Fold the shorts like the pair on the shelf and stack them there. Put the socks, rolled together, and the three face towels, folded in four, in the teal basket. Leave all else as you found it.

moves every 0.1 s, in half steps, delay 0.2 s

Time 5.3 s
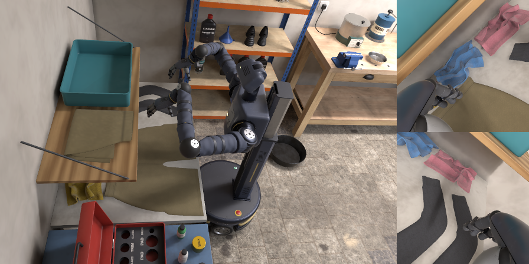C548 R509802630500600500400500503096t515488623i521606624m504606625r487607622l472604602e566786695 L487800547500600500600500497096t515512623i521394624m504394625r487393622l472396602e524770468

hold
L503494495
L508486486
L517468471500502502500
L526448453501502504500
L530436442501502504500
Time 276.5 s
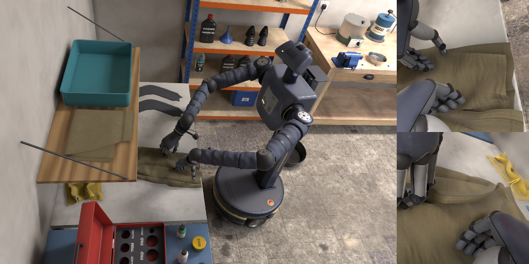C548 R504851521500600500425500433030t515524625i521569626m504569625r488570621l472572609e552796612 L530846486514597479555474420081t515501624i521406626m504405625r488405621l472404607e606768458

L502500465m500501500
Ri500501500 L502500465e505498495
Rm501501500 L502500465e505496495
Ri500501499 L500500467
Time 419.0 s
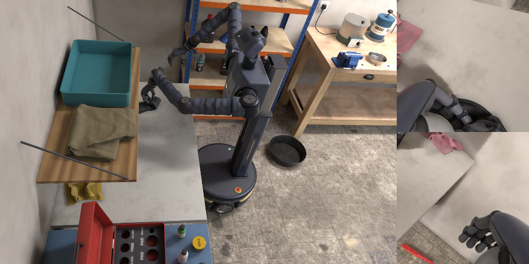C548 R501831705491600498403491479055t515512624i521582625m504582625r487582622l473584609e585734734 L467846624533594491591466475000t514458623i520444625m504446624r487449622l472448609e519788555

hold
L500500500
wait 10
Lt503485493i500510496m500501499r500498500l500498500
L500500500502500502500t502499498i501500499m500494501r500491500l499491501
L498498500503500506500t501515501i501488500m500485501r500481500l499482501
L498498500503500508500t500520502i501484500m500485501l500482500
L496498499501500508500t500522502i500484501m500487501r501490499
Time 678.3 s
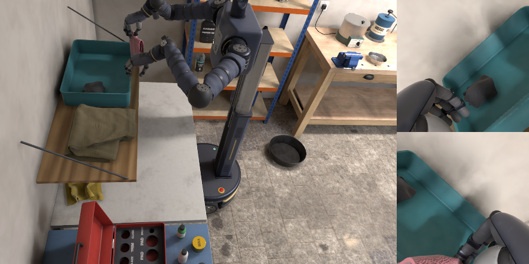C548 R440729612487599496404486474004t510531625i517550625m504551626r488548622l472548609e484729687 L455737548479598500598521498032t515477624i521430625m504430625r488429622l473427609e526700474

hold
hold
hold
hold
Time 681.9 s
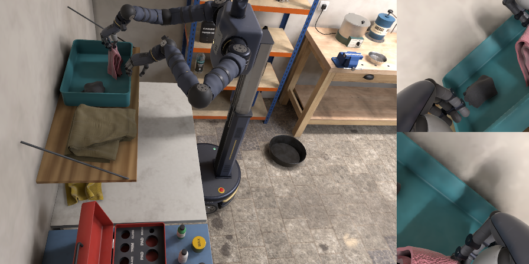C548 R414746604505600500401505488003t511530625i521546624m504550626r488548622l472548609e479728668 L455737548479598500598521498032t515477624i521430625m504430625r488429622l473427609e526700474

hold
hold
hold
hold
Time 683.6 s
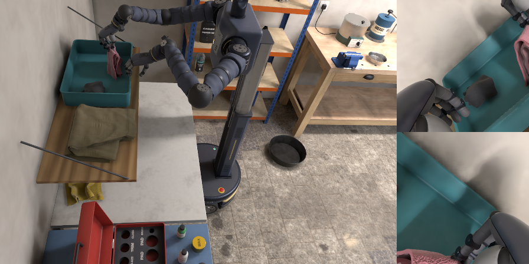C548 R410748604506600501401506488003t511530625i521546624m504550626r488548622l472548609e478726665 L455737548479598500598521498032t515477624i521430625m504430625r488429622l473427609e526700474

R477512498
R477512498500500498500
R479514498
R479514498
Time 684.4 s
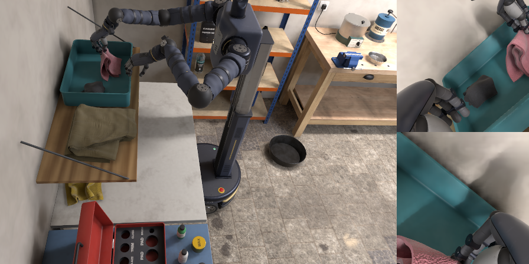C548 R400754603509600501401510488003t511530625i521546624m504550626r488548622l472548609e477724658 L455737548479598500598521498032t515477624i521430625m504430625r488429622l473427609e526700474

R481518497500500500500
R482518499
R481518497500500500500
R484520499
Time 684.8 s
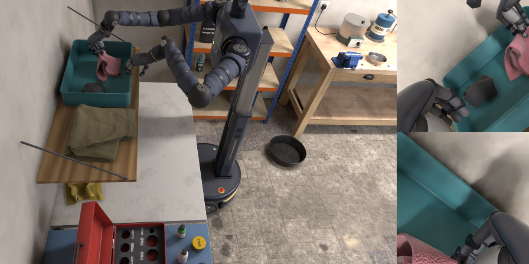C548 R396758602510599501401510488003t511530625i521546624m504550626r488548622l472548609e477723654 L455737548479598500598521498032t515477624i521430625m504430625r488429622l473427609e526700474

R484520499
R484520499
R484520499
R486520499
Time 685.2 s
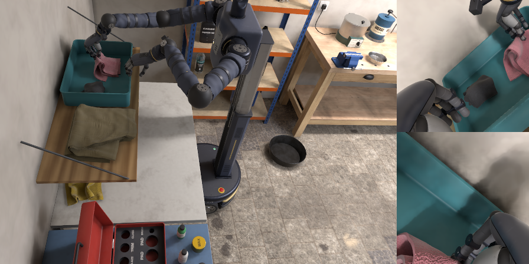C548 R392762602511599501401511489003t511530625i521546624m504550626r488548622l472548609e476722650 L455737548479598500598521498032t515477624i521430625m504430625r488429622l473427609e526700474

R486522499
R486522499
R487522498
R491516497
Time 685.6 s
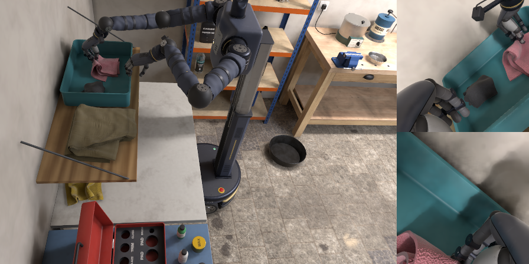C548 R389767601511599501401511489003t511530625i521546624m504550626r488548622l472548609e477720645 L455737548479598500598521498032t515477624i521430625m504430625r488429622l473427609e526700474

R496510499
R498504500e498492498
hold
hold
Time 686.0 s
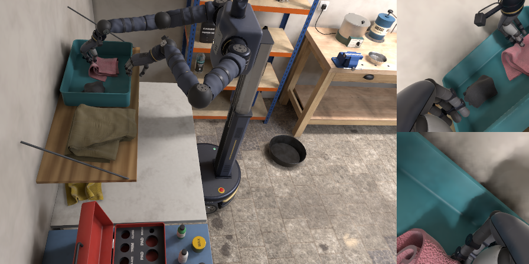C548 R387770601510599501401511489003t511530625i521546624m504550626r488548622l472548609e477719642 L455737548479598500598521498032t515477624i521430625m504430625r488429622l473427609e526700474

hold
hold
R502494502
R506488501
R511478502500500502500
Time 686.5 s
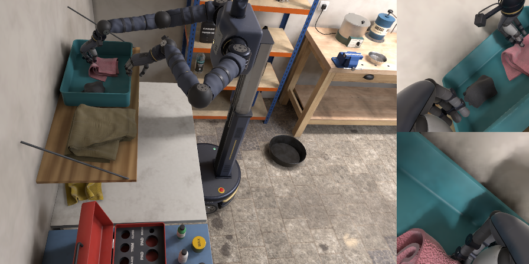C548 R387770601510599501401510489003t511530625i521546624m504550626r488548622l472548609e477719643 L455737548479598501598521498032t515477624i521430625m504430625r488429622l473427609e526700474

R517468503
R521464502498500502500
R521464502
R521464502500500502500
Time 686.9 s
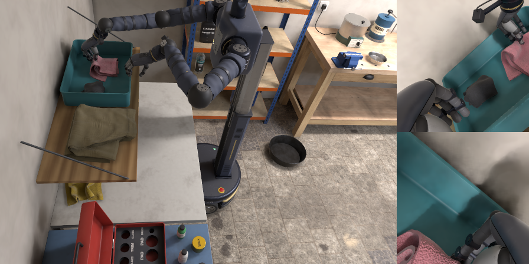C548 R390764601509600501401509489003t511530625i521546624m504550626r488548622l472548609e476721650 L455737548479598501598521498032t515477624i521430625m504430625r488429622l473427609e526700474

R521464502500500502500
R521466502500500502500
R519466505498500502500
R521464502499500504500
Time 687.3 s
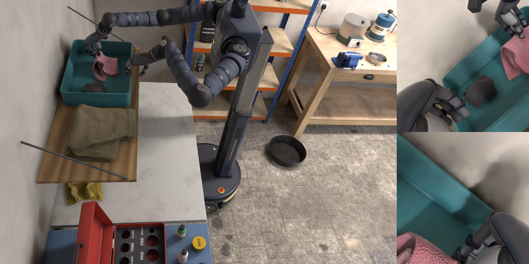C548 R394757602507600501401507489003t511530625i521546624m504550626r488548622l472548609e476722656 L455737548479598501598521498032t515477624i521430625m504430625r488429622l473427609e526700474

R521464504
R523464502501498504500
R523464502499500504500e498492525
R523464502499500504500
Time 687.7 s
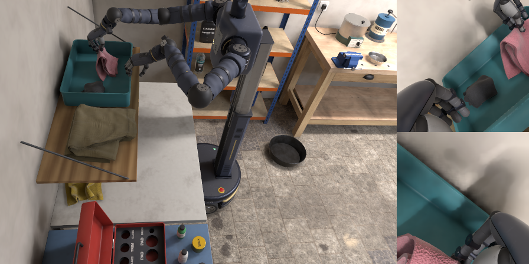C548 R398749603504600500401504489003t511530625i521546624m504550626r488548622l472548609e476722660 L455737548479598501598521498032t515477624i521430625m504430625r488429622l473427609e526700474

R521464506499500504500
R521462504499500506500
R523464504
R523464504501500504500
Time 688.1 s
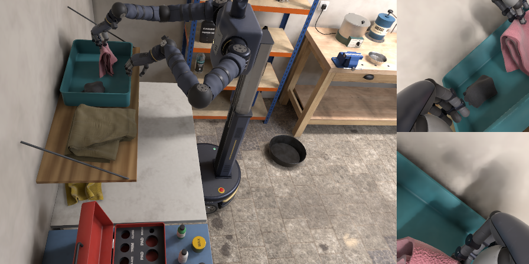C548 R403742603500600500401500488003t511530625i522546624m504550626r488548622l472548609e476721665 L455737548479598501598521498032t515477624i521430625m504430625r488429622l473427609e526700474

R523466504499500506500
R523466506499500506500
R525468506499500504500
R527470505499500504500
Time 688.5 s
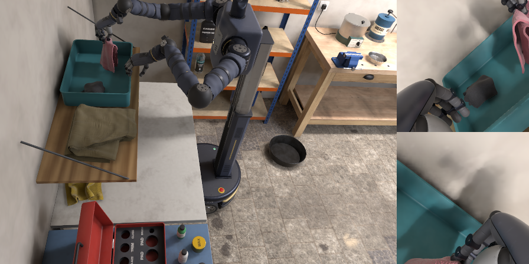C548 R408734604495600499401495488003t511530625i522546624m504550626r488548622l472548609e476720669 L455737548479598501598521498032t515477624i521430625m504430625r488429622l473427609e526700474

R527472505501500504500
R527474505501500504500
R529476503499500504500
R531476505
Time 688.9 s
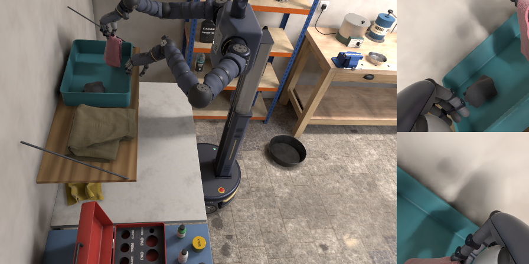C548 R413728605492600499401492489003t511530625i522547624m504550626r488548622l472548609e477719671 L455737548479598500598521498032t515477624i521430625m504430625r488429622l473427609e526700474

R534476506500500502500
R536474506501500504500
R538476505
R538478505500500502500
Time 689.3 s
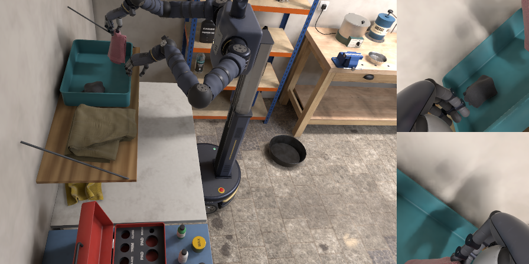C548 R420723606489599499401489488003t511530625i522547624m504550626r488548622l472548609e477719674 L455737548479598501598521498032t515477624i521430625m504430625r488429622l473427609e526700474

R538480507500500502500e503494516
R538484507498500502500e503494516
R540488505
R540494505500500500500
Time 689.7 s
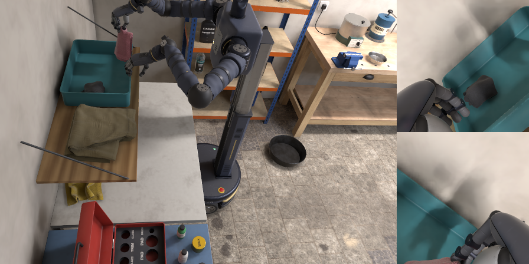C548 R428718608487599499402487489003t511530625i522547624m504550626r488548622l472548609e478718677 L455737548479598501598521498032t515477624i521430625m504430625r488429622l473427609e526699474

R538498505e503492516
R540504505e503480526
R541510505502500498500e503478530
R541518505501500496500e505484526
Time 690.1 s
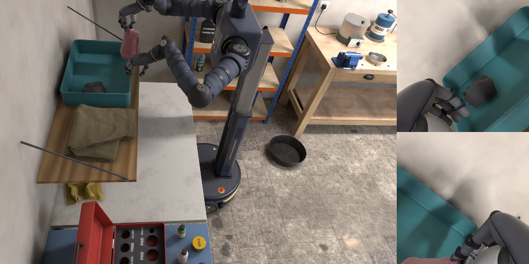C548 R436717609486599498402486489003t511530625i522547624m504550626r488548622l472548609e478716680 L455737548479598501598521498032t515477624i521430625m504430625r488429622l473427609e526700474

R539522503501500494500e506488521
R529526503501500494500e506488521
R519528503501500494500e506482521
R508530501501500492500e504484522
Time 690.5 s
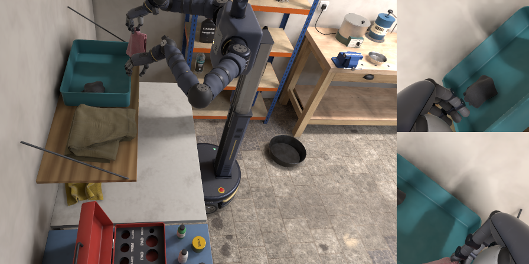C548 R445722609489599499401489488003t511530625i522547624m504550626r488548622l472548609e479713685 L455737548479598500598521498032t515477624i521430625m504430625r488429622l473427609e526699474

R502530500500500490500e502494514
R498536500500500490500
R496538499502500487500
R494542499501500486500
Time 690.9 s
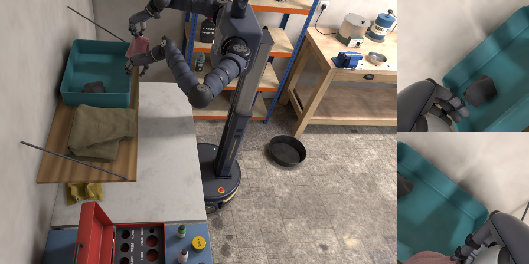C548 R447728610495600499401495488003t511530625i522547624m504550626r488548622l472548609e480712688 L455737548479598501598521498032t515477624i521430625m504430625r488429622l473427609e526700474

R494542499501500486500
R494532499500500490500
R496520499501500494500
R498510500
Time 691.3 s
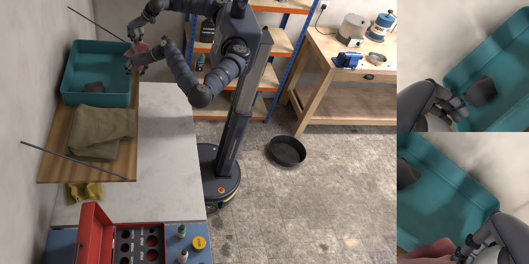C548 R446737610505600501401505489003t511530625i522546624m504550626r488548622l472548609e480716687 L455737548479598500598521498032t515477624i521430625m504430625r488429622l473427609e526700474

hold
hold
hold
hold
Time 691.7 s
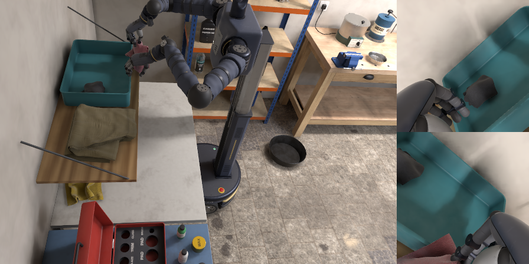C548 R445739610507600501401507489003t511530625i522546624m504550626r488548622l472548609e481716687 L455737548479598500598521498032t515477624i521430625m504430625r488429622l473427609e526700474

hold
hold
hold
hold
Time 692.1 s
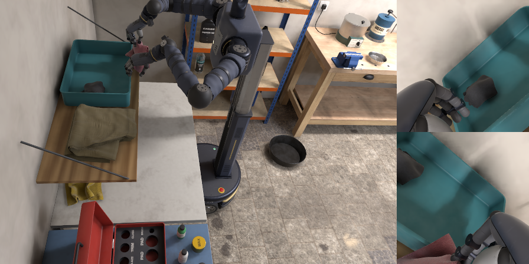C548 R445739610507600501401507489003t511530625i522546624m504550626r488548622l472548609e481716687 L455737548479598500598521498032t515477624i521430625m504430625r488429622l473427609e526700474

hold
hold
hold
R498502498500500498500
R496506499499500496500
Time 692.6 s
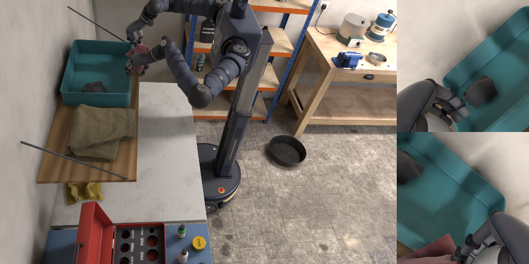C548 R445739610507600501401507489003t511530625i521546624m504550626r488548622l472548609e481716687 L455737548479598500598521498032t515477624i521430625m504430625r488429622l473427609e526700474

R489512498501500494500
R485518497501500492500
R483520497501500492500
R483518497501500492500
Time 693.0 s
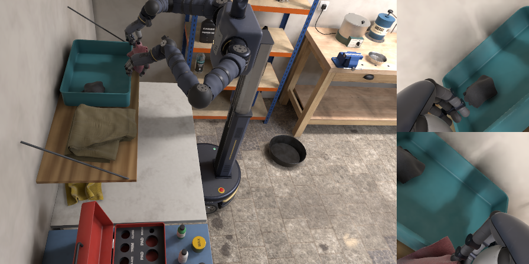C548 R443742609511599501401511488003t511530625i521546624m504550626r488548622l472548609e480717686 L455737548479598500598521498032t515477624i521430625m504430625r488429622l473427609e526700474

R481516495501500492500
R481516495501500492500
R481514497501500492500
R481512497501500494500
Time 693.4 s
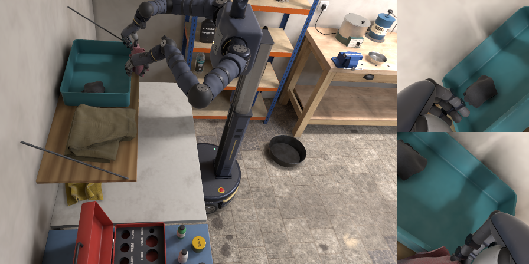C548 R440745608517599502402517488003t511530625i521546624m504550626r488548622l472548609e480718684 L455737548479598500598521498032t515477624i521430625m504430625r488429622l473427609e526700474

R481512495501500494500
R481512495501500494500
R479510496501500494500
R477508496501500494500
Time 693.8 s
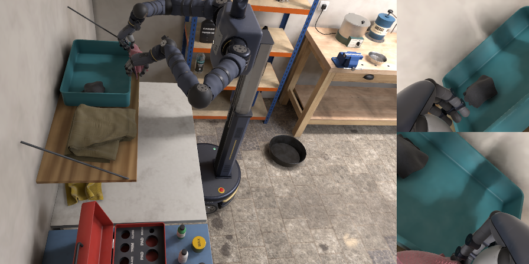C548 R435748607523597502403523488003t511530625i521546624m504550626r488548622l472548609e479719681 L455737548479598500598521498032t515477624i521430625m504430625r488429622l473427609e526700474

R477508496501500494500
R475508498501500496500
R475508498501500496500
R475508496499500496500
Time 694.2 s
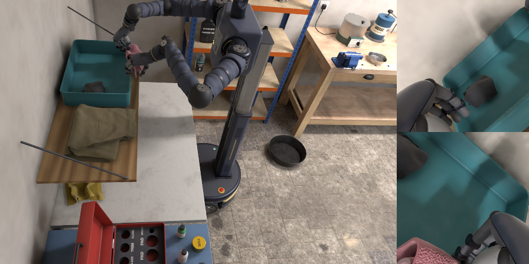C548 R431750607527596503404527489003t511530625i521546624m504550626r488548622l472548609e478718677 L455737548479598500598521498032t515477624i521430625m504430625r488429622l473427609e526700474

R475508496499500496500
R477506496501500496500
R481504497
R487502498
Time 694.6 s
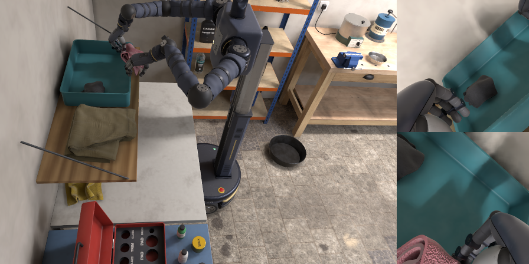C548 R426751606530595503405530489003t511530625i521546624m504550626r488548622l472548609e477717673 L455737548479598500598521498032t515477624i521430625m504430625r488429622l473427609e526700474

R496500499500500500500
hold
hold
hold
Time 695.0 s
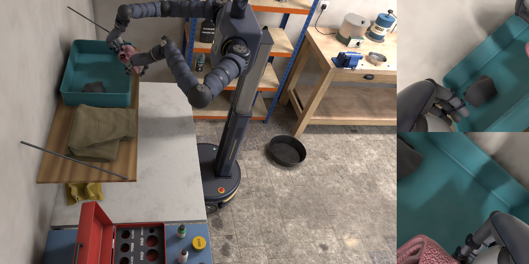C548 R424751606531595504406531489003t511530625i521546624m504550626r488548622l472548609e476717672 L455737548479598500598521498032t515477624i521430625m504430625r488429622l473427609e526700474

hold
hold
R500500500
hold
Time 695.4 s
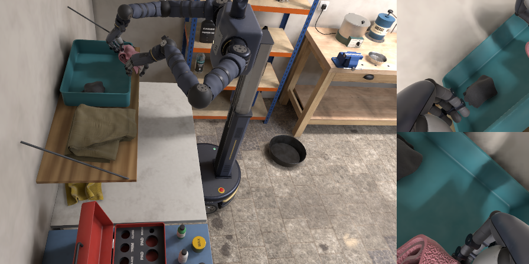C548 R424751606531595504406531489003t511530625i521546624m504550626r488548622l472548609e476717672 L455737548479598500598521498032t515477624i521430625m504430625r488429622l473427609e526700474

hold
R496500501
R492500499
R485500497
R479500496
R475500496e495486485
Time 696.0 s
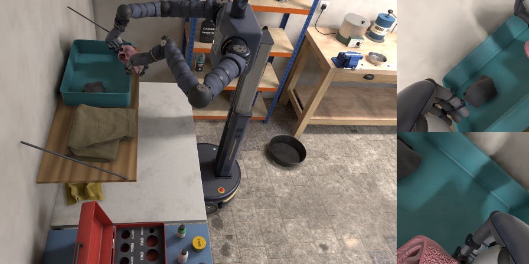C548 R422751605531595504406531488003t511530625i521546624m504550626r488548622l472548609e476717671 L455737548479598500598521498032t515477624i521430625m504430625r488429622l473427609e526700474

R475502498
R477502498
R477502498
R477502496
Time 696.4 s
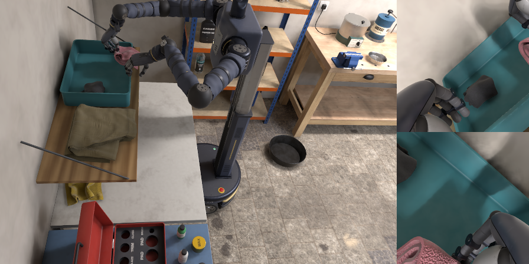C548 R417752605531595504406531489003t511530625i521546624m504550626r488548622l472548609e475715668 L455737548479598500598521498032t515477624i521430625m504430625r488429622l473427609e526700474

R477502496500502500500
R477502498
R479502496
R479504498
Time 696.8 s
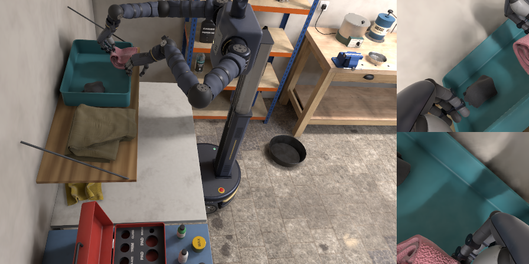C548 R412752604531595503406531489003t511530625i521546624m504550626r488548622l472548609e474713663 L455737548479598500598521498032t515477624i521430625m504430625r488429622l473427609e526700474

R479506498
R479508498500500502500
R479510498499500504500
R479512498
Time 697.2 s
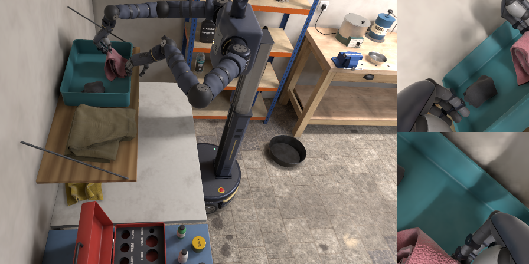C548 R408754603531595503405531489003t511530625i521546624m504550626r488548622l472548609e474712659 L455737548479598500598521498032t515477624i521430625m504430625r488429622l473427609e526700474

R480512500499500504500
R481512497501500504500
R481514497501500504500
R483514497499500504500
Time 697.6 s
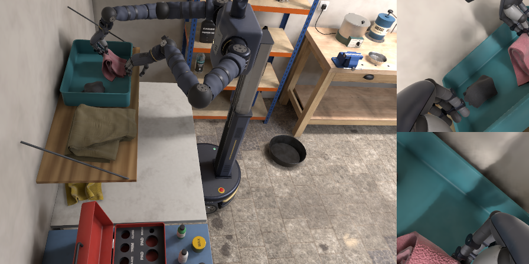C548 R403756603528596503405528489003t511530625i521546624m504550626r488548622l472548609e474713656 L455737548479598500598521498032t515477624i521430625m504430625r488429622l473427609e526700474

R484514499499500504500
R484516499501500504500
R484516499501500504500
R484516499499500504500
